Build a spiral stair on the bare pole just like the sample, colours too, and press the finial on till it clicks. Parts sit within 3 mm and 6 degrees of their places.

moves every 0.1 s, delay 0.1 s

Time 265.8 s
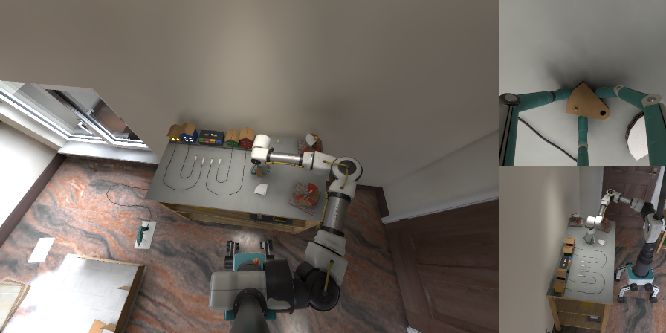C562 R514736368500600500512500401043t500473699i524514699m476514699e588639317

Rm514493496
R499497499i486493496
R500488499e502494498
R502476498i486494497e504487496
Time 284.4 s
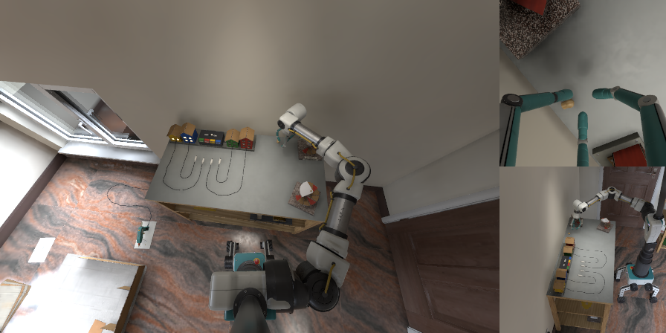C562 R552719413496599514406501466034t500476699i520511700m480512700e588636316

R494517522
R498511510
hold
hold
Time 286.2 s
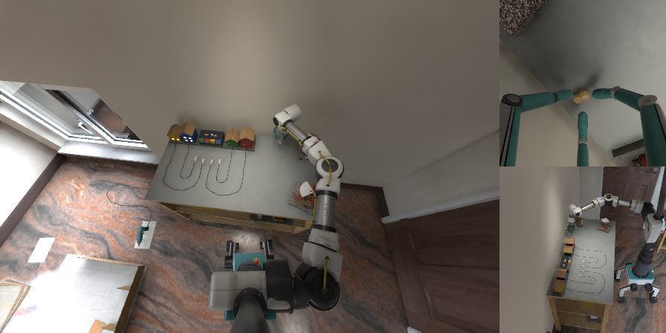C562 R550730424493598517404498470034t500477699i520511700m480512700e576646322

R500511498t500510500i495497500m505497500
R500506498t500505500i495497500m505497500
R499503498i496498499m503498499
Rt500507497i489494496m511493496
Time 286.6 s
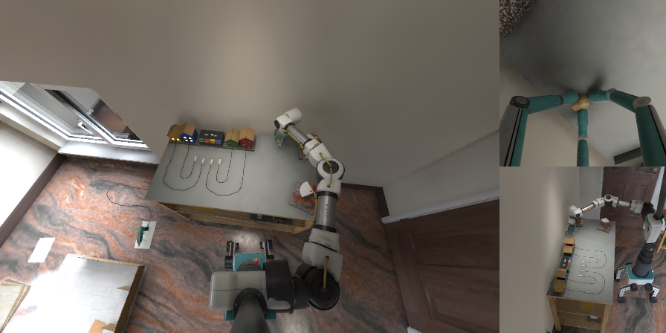C562 R550735424490598517404496471019t500485699i514508700m486508700e578649322

Rt500512496i486492494m515492494
Rt500513496i484491494m517491494
Rt500513496i483490494m518489493
Rt500513495i483490493m518488492
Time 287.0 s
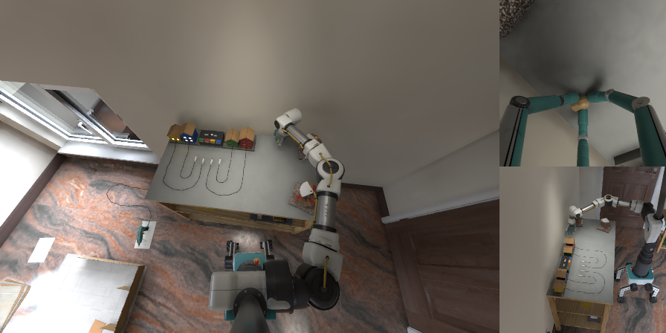C562 R550735424490598518404496471015t500487698i512507699m487508699e578649322

R499497498t500514495i482489492m519488492e495499501
R499488496e499493500
R499477492499499500500m520487491
R502468481496496501500t500514495i481489492
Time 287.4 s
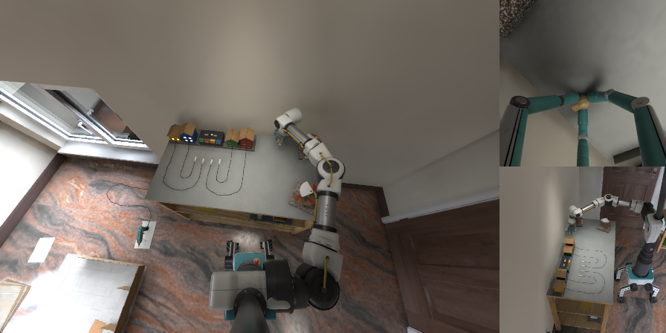C562 R550733424490598518404496471014t500488698i512507699m487508699e578648321

R506464470492491502500t500515495m521487491
R511466459485484502500i480488491
R513468453479478501500t500517494i478487490m523486490
R514472449475473500500t500518493i477486489m525484489e476495507
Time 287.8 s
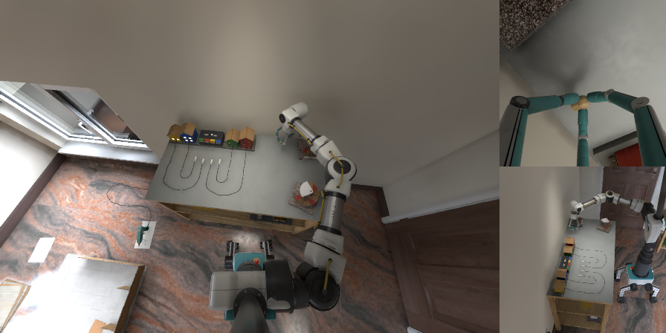C562 R552722413487599505409490460014t500488698i512506699m487508699e584642319

R513473447473472498500
R513472445473471496500m524484489
R512473444474471493500
R511474445475472491500e480496505
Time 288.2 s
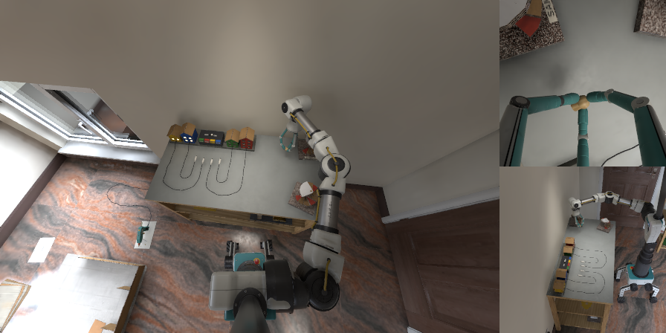C562 R558712392494596471426476437014t500488698i512506699m488508699e578639321

R511475445476472489500e482483503
R509475445477472487500e480467499
R509475444478472485500e478455495
R510476443479472483500
